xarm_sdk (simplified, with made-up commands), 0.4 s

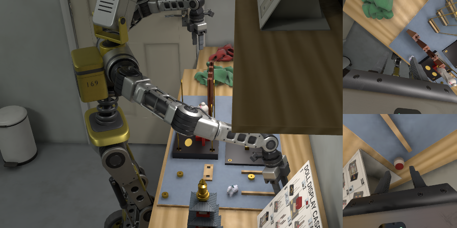R 491 -605 72, 22 -26 -94, 76 65 0, 49. L 470 223 304, 0 -1 -100, 11 -99 1, 57. Base. Camera -165 -1656 1186, 21 82 -54, 96 -28 -6
right.set_servo_cartesian([490.7, -604.6, 71.9, -180.0, 20.0, 130.7])
right.set_gripper_position(379)
left.set_servo_cartesian([470.4, 222.8, 303.6, 179.7, -0.2, 6.1])
left.set_gripper_position(443)
base.move(0.0, 0.0, 0.0)

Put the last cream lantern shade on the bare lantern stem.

right.set_servo_cartesian([491.9, -604.4, 42.7, -179.8, 20.0, 130.8])
left.set_servo_cartesian([470.4, 222.7, 303.7, 179.7, -0.2, 6.1])
